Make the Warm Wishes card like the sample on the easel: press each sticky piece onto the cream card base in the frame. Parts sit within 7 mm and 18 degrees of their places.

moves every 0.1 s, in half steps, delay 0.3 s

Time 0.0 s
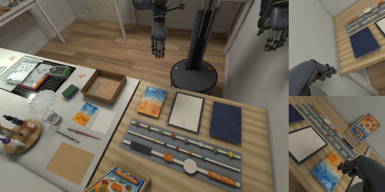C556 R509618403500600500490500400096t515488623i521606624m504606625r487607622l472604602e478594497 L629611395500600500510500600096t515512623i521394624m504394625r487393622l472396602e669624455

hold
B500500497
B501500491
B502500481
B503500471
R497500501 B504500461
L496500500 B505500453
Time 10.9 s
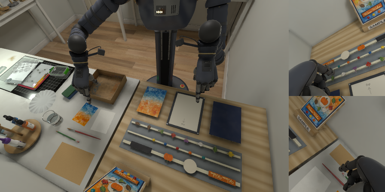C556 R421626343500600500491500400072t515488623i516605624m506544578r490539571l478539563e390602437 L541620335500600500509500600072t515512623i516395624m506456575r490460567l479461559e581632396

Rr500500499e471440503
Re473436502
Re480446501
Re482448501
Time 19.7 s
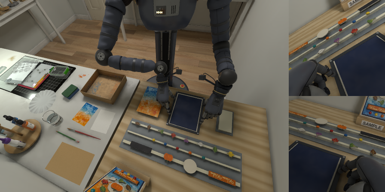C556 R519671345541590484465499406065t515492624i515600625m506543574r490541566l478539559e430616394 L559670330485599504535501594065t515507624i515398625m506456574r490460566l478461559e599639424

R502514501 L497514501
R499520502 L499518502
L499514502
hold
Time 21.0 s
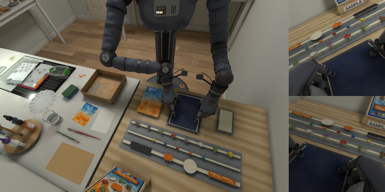C556 R526670342542590484465500406066t515492624i515601625m506544574r490541566l478539559e436617391 L552670332477597508535500594066t515508624i515399625m506456575r490460566l478461559e596641425

R394490537504500510500e412472532 L414488532e463510507
R386494543504500510500e407466543 L406494536501500503500e475506503
R385498544504500510500e409462550 L406500536e487502495
R388502543506500513500e415460556 L407502534e490498487
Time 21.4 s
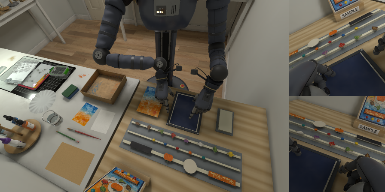C556 R514665347537591485465499406065t515492624i515600625m506544574r490541566l478539559e426612393 L543664336477597508535501594066t515508624i516398625m506456575r490460566l478461559e592642425

R394506539506500513500e425460558 L412506532e497496480
R406512536504500510500e436462556 L423510530e495498481
R436516526 L449516520e490502492
R467518513501500503500 L471518512e497500497
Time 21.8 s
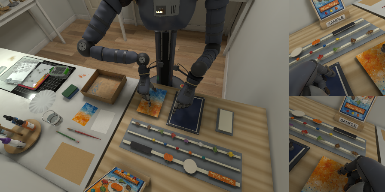C556 R492664355531594487465499406064t515492624i515598626m506544574r490541566l478539559e406604404 L525664343476597508535501594066t515508624i516398625m506456575r490460566l478461559e587642424

R487512506501500503500 L490512504e504498495
hold
hold
hold
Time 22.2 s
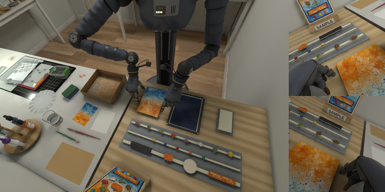C556 R473667362525596490465499406064t515492624i515598626m506544574r490541566l478539559e396599413 L510667348476597508535501594066t515508624i516398625m506456575r490460566l478461559e586642421

R498510499t500505500i500500499 L502512501t500495500i500504500
R499520497t500506500i500494499 L504522500t500494500i500510500
R503518497t500506500 L499518502i500505500
R508508497t500506500 L492508503t500495500i500504500
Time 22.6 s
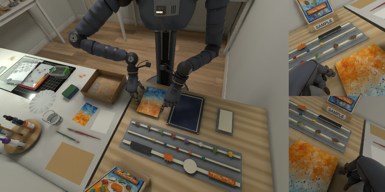C556 R473668362524597490465499406064t515492624i515598626m506544574r490541566l478539559e396598413 L510667348476597508535501594066t515508624i516398625m506456575r490460566l478461559e586642421

R510502496i500500499 L487502506t500498500e497500497
R512500496t500504500m500500499r500500499 L488500504i500503500m500500499e503498493
R510498497t500502500m501500500r500499500 L493500501t500499500r500500499l501500499e502498494
R505496498 L495498502i500502500m500500498e499500497
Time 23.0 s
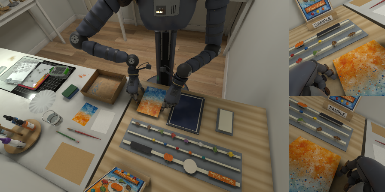C556 R473671362524597490465499406053t515499624i515591625m506544574r490541566l478539559e397600413 L509671348476597508535501594056t515502624i516406625m506456575r490460566l478461559e586642422

R505490498 L495492502i500502500
R505486498t503501501m499500500 L497486501t502498500r500500499
R510486496t504501501m499500500r500501500 L503484499
R523486492t505501501i502499501 L515486495
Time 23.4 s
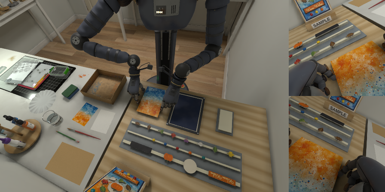C556 R475671361524597490465499407051t512502624i514592625m507544574r490540566l478539559e398601412 L508671349476597508535501594053t513500624i514408625m506456573r490460565l479461559e587642421

R545488484 L538490487
R566492475t506501500e550522451 L558492478t503498501
R582494468t503500500i501498500r500500499e564524442 L574494471
R589496467m500500499l501500499e575528442 L582496468
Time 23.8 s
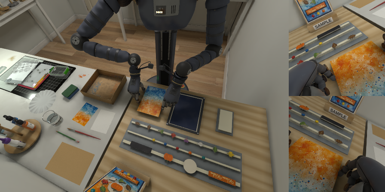C556 R477668360524597490465499406051t512502625i514592625m506544574r490540566l478539559e399601410 L510668348476597508535501594053t512500624i513408625m506456573r490460565l479461558e588641420

R591496466t502500500e580528446 L584498469
R593498466r500500499e582526451 L584498469
R591498466e584520456 L584498469t503498500
R591498467e585516461 L584500469
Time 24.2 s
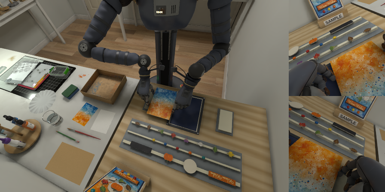C556 R492668354523597490465499406051t513502624i515591625m506544574r490540566l479539559e412606399 L525667342476597508535501594052t512500624i513408625m506456573r490460565l479461558e599638419

R585500470e582514468 L579504469
R576504472e574512476 L569506474
R553508480 L546508482
R530510489 L523512492
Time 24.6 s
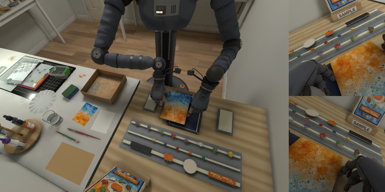C556 R509668348523597490465499407051t513501624i514591625m506544573r490540565l479539559e429611390 L542667336476597508535501594052t512499624i513408625m506456573r490460565l479461558e612632418

R515510495 L507512499
R506510500 L500510500
L497506501
hold
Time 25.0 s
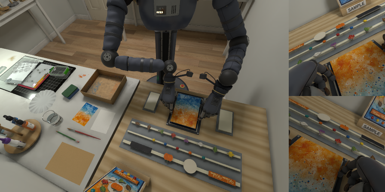C556 R522669343523597490464499407051t513501624i514591625m506544573r490540565l479539558e441613386 L555669331476597508535501594052t512499624i513408625m506456573r490460565l479461558e617629418

hold
R489500506i501500500m500500499 L510502496t503500501i502500501m500500501
R477500510t503496501i501504501m501500500 L523502492t503503501i502496501r500500501l500500501
R480500507t501492500i500509500m500500501r500500501l500500501 L520498493t501508500i501491500
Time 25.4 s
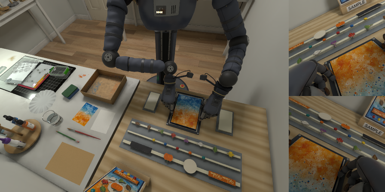C556 R523671343524597490464499407051t513501624i514591625m506544573r490540565l479539558e441614387 L556671331476597508535501594052t512499624i513408625m506456573r490460565l479461558e617629418

R494496504t500491500i500510500 L505496498t500508499i500491499m500500501r500500501
R504492501501500498500 L497492503501500503500r500500501
R511488500500500496500 L491488507502500505500
R529492492498500488500e510498496 L473492513506500511500
